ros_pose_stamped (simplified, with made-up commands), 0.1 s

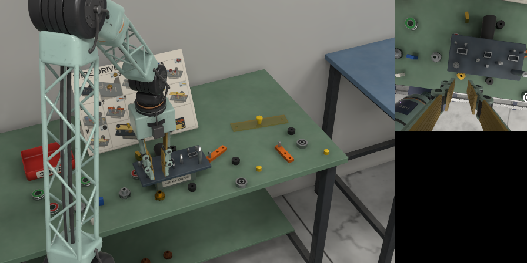R 399 -315 129, 0 0 -100, 0 -100 0, 34. Base. Camera -893 1 1298, 75 -26 -61, -36 -93 -4
pose: {position: {x: 0.3987, y: -0.3147, z: 0.1293}, orientation: {x: -1.000, y: -0.002, z: 0.000, w: 0.000}}
gripper: {position: 0.0338}
base: {forward: 0.0000, left: 0.0000, turn_left: 0.000}

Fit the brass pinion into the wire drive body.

pose: {position: {x: 0.3987, y: -0.3147, z: 0.1223}, orientation: {x: -1.000, y: -0.002, z: 0.000, w: 0.000}}
base: {forward: 0.0000, left: -0.0002, turn_left: 0.000}
